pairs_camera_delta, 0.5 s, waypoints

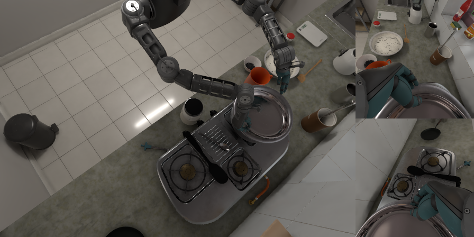R 358 42 1040, 66 33 68, -66 70 29, 0, tips 15 41 124, 24 55 124, 8 55 125, -10 43 56. L 568 -150 1114, 0 91 41, -54 34 -77, 28, tips 15 -25 125, 24 -68 125, 6 -68 125, -10 -40 66. Base. Camera 1256, 9 -33 -94

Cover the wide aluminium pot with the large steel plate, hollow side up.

R: position x=-9 y=+6 z=-10 rotation rx=-0.1 ry=+0.1 rz=-0.2 grip=+32 thumb thumb_x=+0 thumb_y=-16 thumb_z=+1 index index_x=+0 index_y=+19 index_z=+1 middle middle_x=-3 middle_y=+17 middle_z=+1 ring ring_x=+0 ring_y=-3 ring_z=+6 | L: position x=-6 y=-58 z=-32 grip=-1 thumb thumb_x=+0 thumb_y=+0 thumb_z=+0 index index_x=+0 index_y=+0 index_z=+0 middle middle_x=+0 middle_y=-1 middle_z=-1 ring ring_x=+0 ring_y=+0 ring_z=+0 | base forward=+0 left=+0 turn_left=+0.0
